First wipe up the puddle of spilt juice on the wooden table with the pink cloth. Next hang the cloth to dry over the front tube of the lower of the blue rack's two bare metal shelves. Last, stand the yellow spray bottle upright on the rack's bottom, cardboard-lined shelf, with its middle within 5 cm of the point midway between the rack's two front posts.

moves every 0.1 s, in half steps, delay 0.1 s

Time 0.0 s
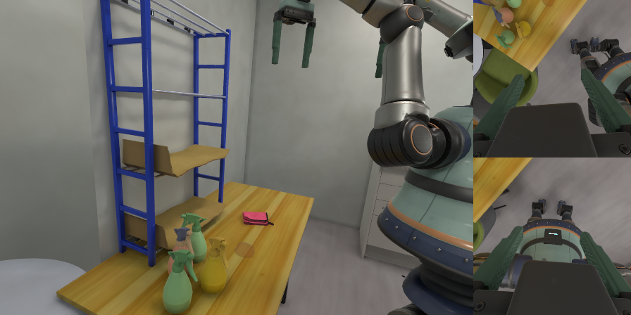C513 R619477453501600500594499533080e681451445 L532477418500600500594500534080e594451409

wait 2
L497502499
L494504497497498499500
L490508492495496499500
L487512489493494500500
L483514487491494501500e488508519
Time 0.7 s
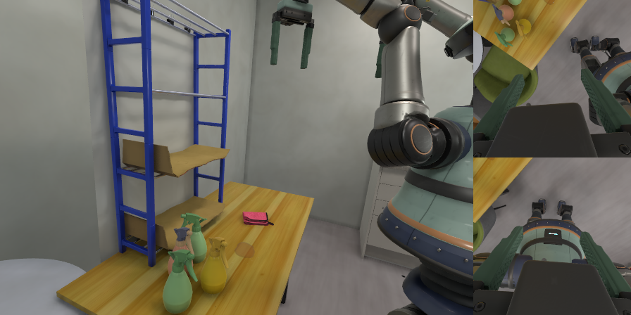C513 R619477453501600500594499533080e681451445 L530478417501600498593500536080e592452411

L478516483488492500500e484510524
L476520479486492499500e481510523
L473522474486490499500e479512524
L473522470484488500500e476516526
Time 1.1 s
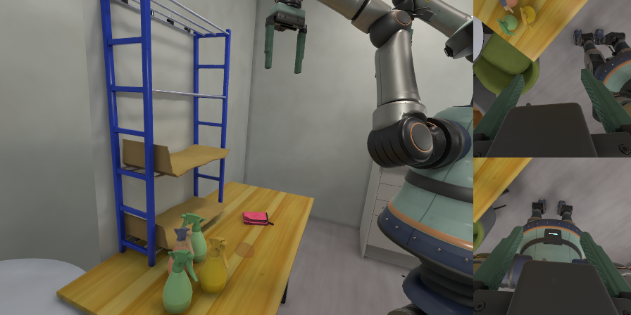C513 R619477453501600500594499533080e681451445 L525482413502599488591503542080e588454416

L474522467479488500500e475518529
L473524462477488500500e471520533
L472522456474486499500e469524534
L473520451471484498500e465528535
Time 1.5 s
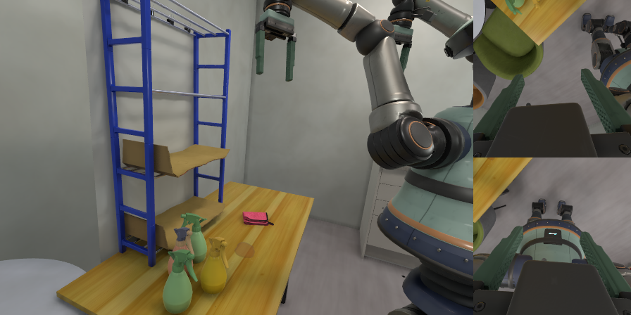C513 R619477453501600500594499533080e681451445 L520487405504596473587510549080e582459423

L476516447469484499500e464534537
L480512442467484499500e465540539
L483506440462482499500e462544538
L488500440461482500500e462548538
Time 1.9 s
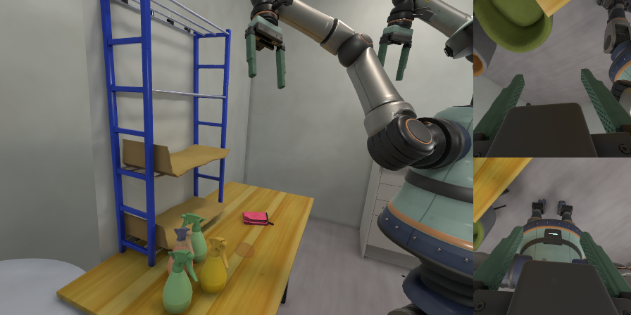C513 R619477453501600500594499533080e681451445 L515490392510587452580522556080e573467431

L494492439458482499500e463554536
L501482442455482499500e462558534
L507470445452482498500e459566533
L513460451450482497500e460570530
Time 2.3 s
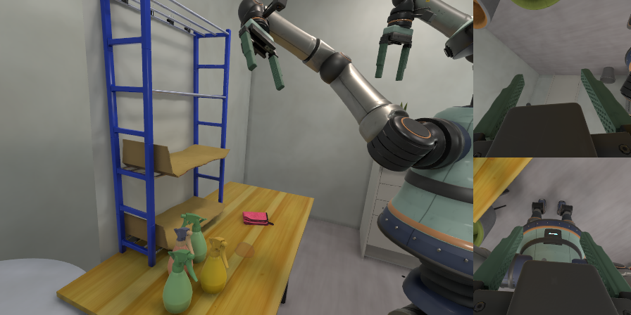C513 R619477453501600500594499533080e681452445 L514487379519567428572540556080e565480438

L519450461447482496500e461576528
L524442474447480496500e462580522
L531434489444480496500e461582516
L536428507441478498500e462588511
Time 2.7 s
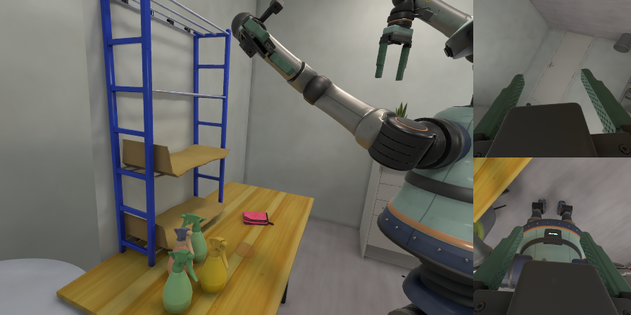C513 R619477453501600500594499533080e681452445 L519476372533534412566559547080e556497443

L541424527438478497500e461594504
L544424548438478497500e467596499
L549428571438478497500e470596492
L553436594436476498500e472596484
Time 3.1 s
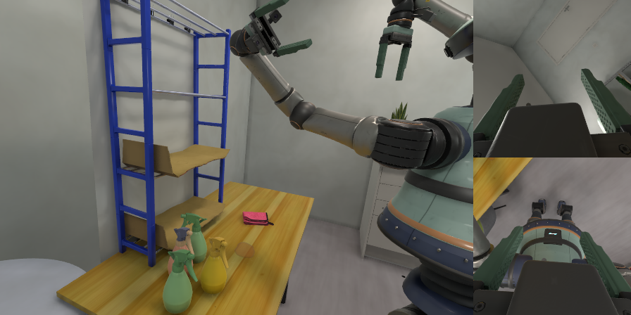C513 R619477453501600500594499533080e680452444 L529459380548491413561575526080e549518443

L554450616434474499500e473600474
L555468637434474502500e475598466
L555492653435476503500e480598458
L559518667435476503500e481594451
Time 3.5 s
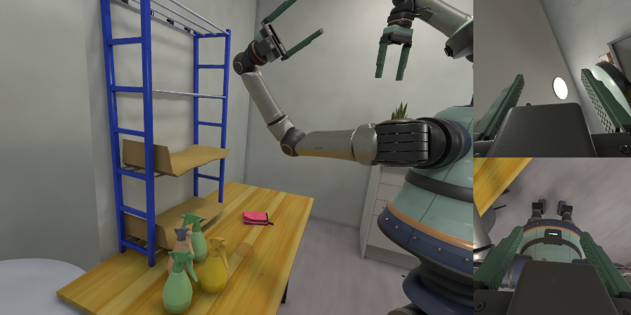C513 R619477453501600500594499533080e681451445 L541450408563453438559581498080e544539436

L562546672435476508500e485590444
L562576672434478511500e489584437
L562608670435478512500e489578430
L565638662435482515500e492574423
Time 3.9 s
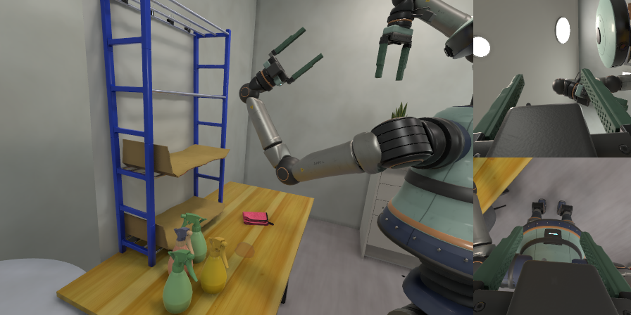C513 R619477453501600500594499533080e681451445 L554463446573436478557576468080e542558423

L564660645434486513500e494566418
L559668628433490504500e498558413
L543656616427492487500e501548414
L511610602429494465500e502534432
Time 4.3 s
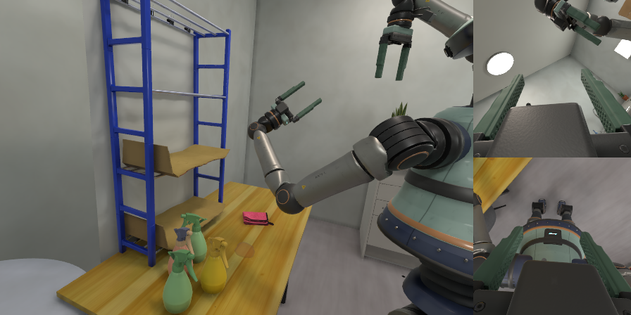C513 R619477453501600500594499533080e681451445 L567498477577438518558554439080e542571405

L478564594436494450500e503522454
L456532586443492443500e503512473
L442526583444494440500e502508483
L440532579446496439500e503506489
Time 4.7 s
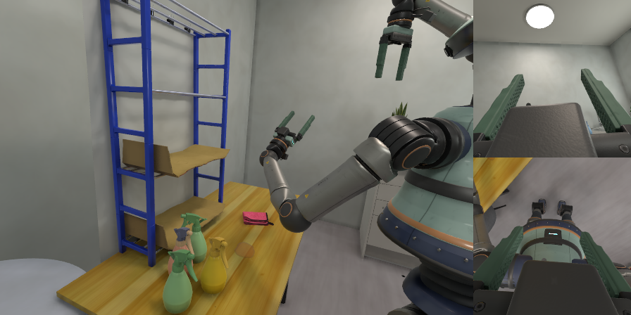C513 R619477453501600500594499533080e681451445 L562511497549430553570496429080e542574398

L444546579446498439500e503506494
L455564577445500442500e503504498
L471582573443502446500e502502499
L490596566442504448500
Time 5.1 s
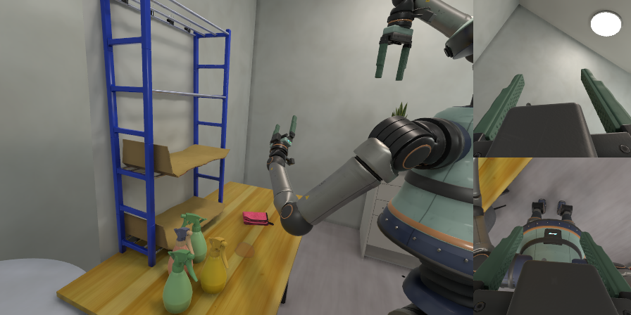C513 R619477453501600500594499533080e681452445 L551523514519443580555439443080e543575397

L508610560440506454500
L524622553439508459500
L534628543440508465500
L544632532439506471500
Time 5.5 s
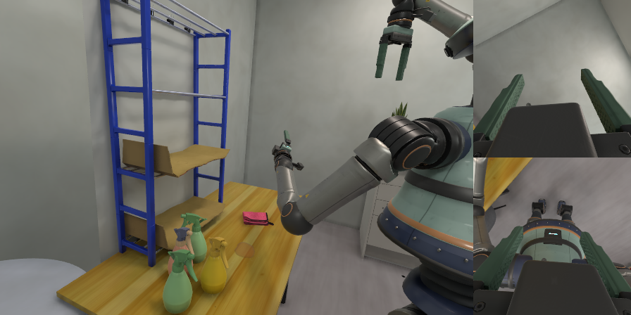C513 R619477453501600500594499533080e681452445 L554548527510479597526406477080e543574399

L547630521441504479500e492484521
L545632509443500485500e487480521
L532628495444496491500e486478524
L521620485446492495500e488478523
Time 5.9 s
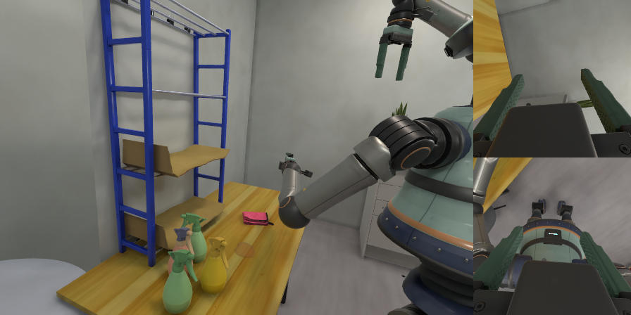C513 R619477453501600500594499533080e681451445 L563577531510521597511403520080e541571404

L508606479452490501500e488478523
L496598474458488504500e490480522
L486586469461484504500e491480519
L480576465465482507500e492480518
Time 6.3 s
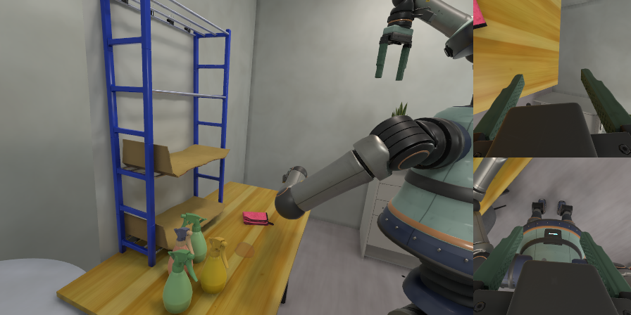C513 R619477453501600500594499533080e681451445 L564600526502553585508415553080e539567408

L474564464468482509500e491482517
L470554464473484509500e492484514
L468546465477484509500e494484513
L467536468481484511500e495486512
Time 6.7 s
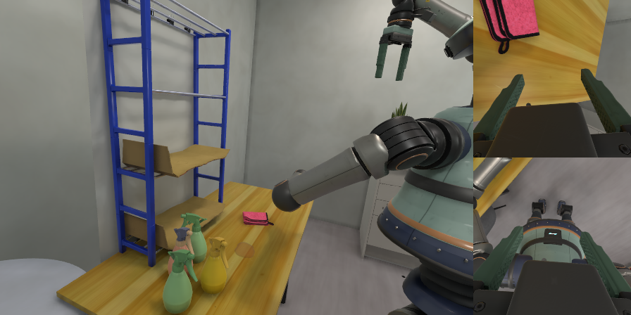C513 R619477453501600500594499533080e681451445 L558613518487570570504430571080e537563411

L469530472484484512500e497488511
L471524475486486508500e498490508
L474518476488488507500e497492506
L476514479491490508500e497492506
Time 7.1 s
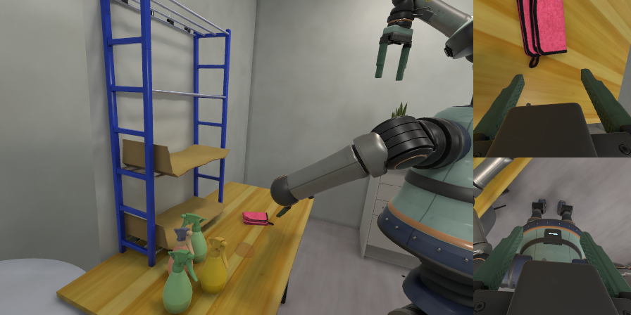C513 R619477453501600500594499533080e681451445 L551620512475576559500439579080e537561413

L482510485492492507500e499494505
L487506489496494505500e499496503
L494504494497496502500
L496502498498498501500
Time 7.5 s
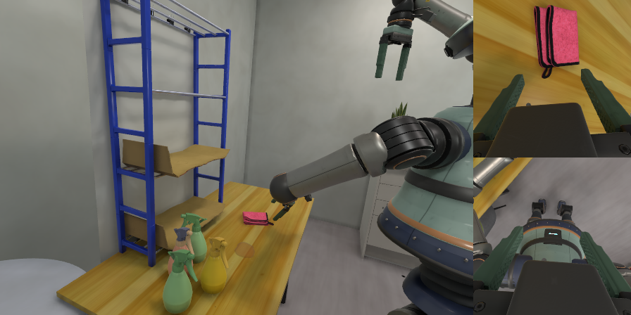C513 R619477453501600500594499533080e681451445 L547622509468578554498442582080e536560414

hold
hold
L482510508502502499460
L460524519505504497500
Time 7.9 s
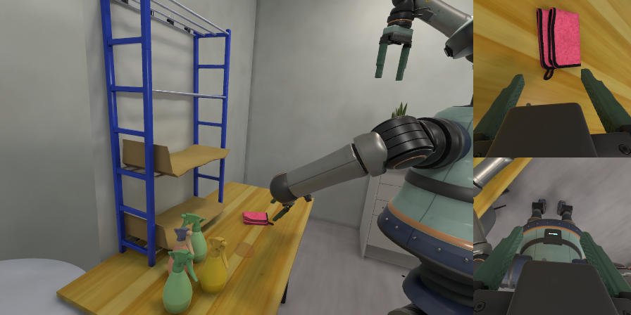C513 R619477453501600500594499533080e681451445 L547622509468578554498442582079e536560414

L443536529508504493500
L434542534508504493500
L442538532507504496500
L457532530507504496500
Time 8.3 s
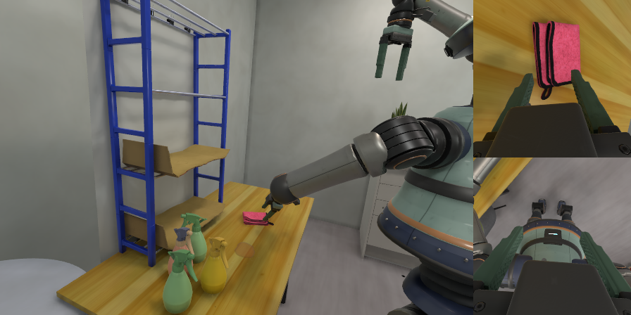C513 R619477453501600500594499533080e681451445 L534630515472576558498439579043e538561415

L477528525
L489526520
L498524520
L500524521
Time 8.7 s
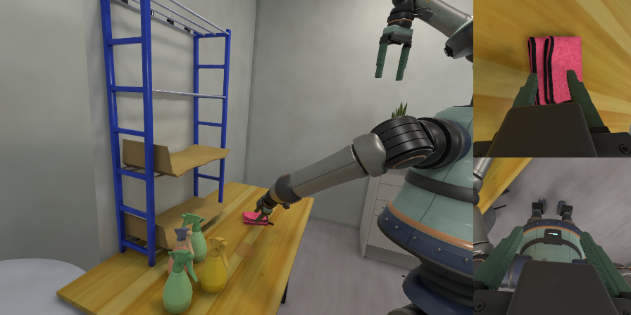C513 R619477453501600500594499533080e681451445 L529636520474576560498437578040e543562420

L500526521
L500522516
L500522507
hold
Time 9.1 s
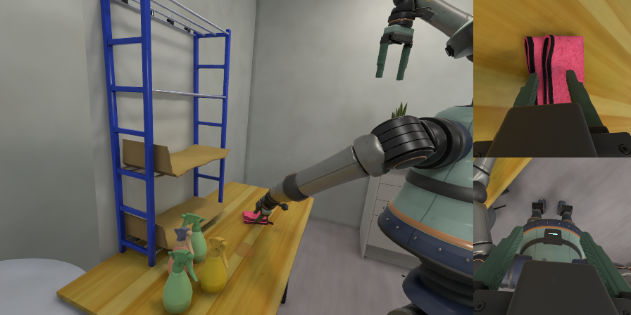C513 R620477452501600500594499533080e681451445 L529639525474575561498437577038e549562425

hold
hold
L500514488493500500500
L502508476486500499500e483490494
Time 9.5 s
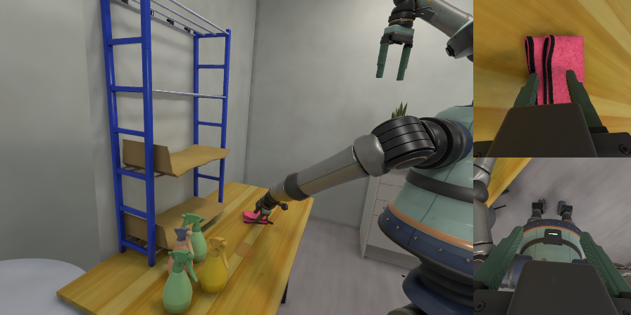C513 R620477452501600500594499533080e681451445 L529639525474576560498437578038e548562425

L500508465481500499500e477488493
L500508456477500500500
L501508455474500499500
L501506455474500499500
